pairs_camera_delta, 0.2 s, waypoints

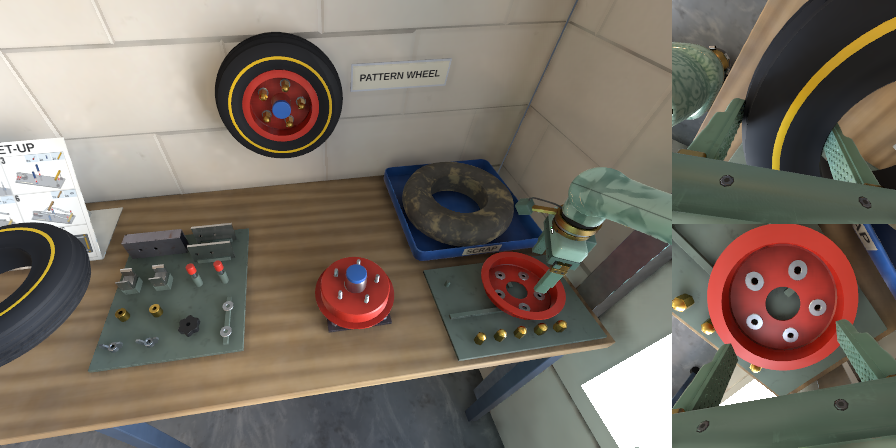R 427 90 682, 0 68 73, 35 -69 64, 95. L -554 178 495, 1 70 72, -50 -62 61, 73. Base. Head -9 47. Camera 676, 0 -68 -73

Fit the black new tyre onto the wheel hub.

R: position x=+1 y=+0 z=+0 rotation rx=+0.0 ry=-0.1 rz=+0.0 | L: position x=+50 y=-9 z=+3 rotation rx=+1.9 ry=+4.4 rz=+5.3 grip=-10 | base forward=+0 left=+0 turn_left=+0.0 | head pan=-0.2 tilt=-0.1
